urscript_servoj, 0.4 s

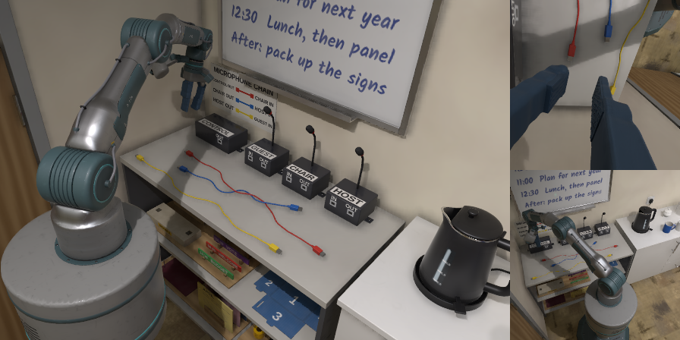R joints -28 58 54 9 83 -61, 606 343 967, -29 2 -96, -95 7 29, 32. Torso joints 198. Base. Camera -264 -744 1663, 62 53 -57, 67 -74 3
servoj([-0.4819, 1.0044, 0.9415, 0.1531, 1.4480, -1.0577])
rq_move(163)
set_torso([0.198])
set_base([0.000, 0.000, 0.0000])

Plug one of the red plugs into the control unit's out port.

servoj([-0.4821, 1.0010, 0.9372, 0.1530, 1.4555, -1.0563])
set_torso([0.154])
